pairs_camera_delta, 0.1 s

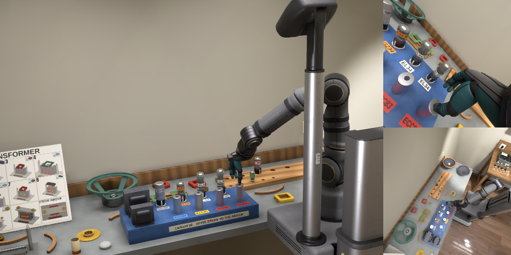R 166 187 1678, 6 96 28, -32 -25 92, 38, tips 13 13 104, 18 65 105, 4 64 105. Base. Camera 793, -5 -96 -28

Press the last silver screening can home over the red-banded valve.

position x=+0 y=+10 z=+7 rotation rx=+0.1 ry=+0.0 rz=+0.1 grip=-1 thumb thumb_x=+0 thumb_y=-1 thumb_z=+0 index index_x=+0 index_y=+0 index_z=+0 middle middle_x=+0 middle_y=+0 middle_z=+0 | base forward=+0 left=+0 turn_left=+0.0
